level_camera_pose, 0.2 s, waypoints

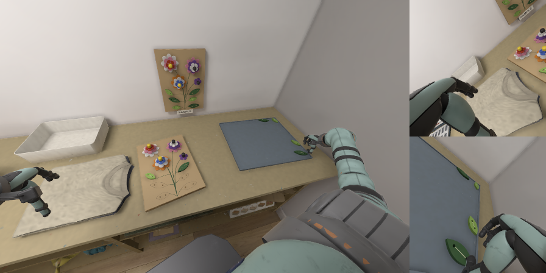R 582 550 492, -1 100 0, 21 0 98, 24, tips 13 14 91, 13 65 92, 6 37 63. L -369 354 142, 0 100 0, 50 0 -87, 81, tips 13 10 103, 18 -89 104, 3 -90 105. Base. Head -30 40. Camera 607, 3 70 71, 100 -4 0
R645637373499600500521500598024t500500500i500500500m500500500 L408588285500600500550500413081t500500500i500500500m500500500 B500500500 E500500

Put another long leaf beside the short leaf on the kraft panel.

R646640373500600500522500598024
